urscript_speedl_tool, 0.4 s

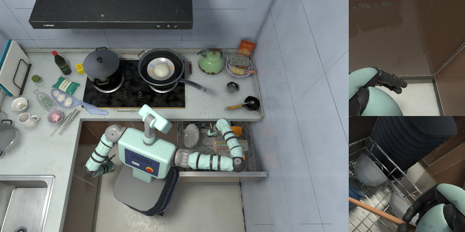R 284 1588 580, 31 95 0, -95 31 1, 0, tips 15 30 90, 16 46 92, 6 37 56. L -538 1959 528, 23 61 76, 83 -54 18, 81, tips 13 10 103, 18 -89 104, 3 -89 105. Base. Camera 2390, 0 91 42, 100 0 0

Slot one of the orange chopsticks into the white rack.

speedl(in_tool([0.068, -0.062, 0.148, 0.03, -0.23, -0.85]), a=5) # right
rq_move(255) # right
set_thumb([0.000, 0.000, 0.000]) # right
set_index([0.000, 0.000, 0.000]) # right
set_middle([0.000, 0.000, 0.000]) # right
speedl(in_tool([0.000, 0.000, 0.000, 0.00, 0.00, 0.00]), a=5) # left
rq_move(0) # left
set_thumb([0.000, 0.000, 0.000]) # left
set_index([0.000, 0.000, 0.000]) # left
set_middle([0.000, 0.000, 0.000]) # left
set_base([0.000, 0.000, 0.000])
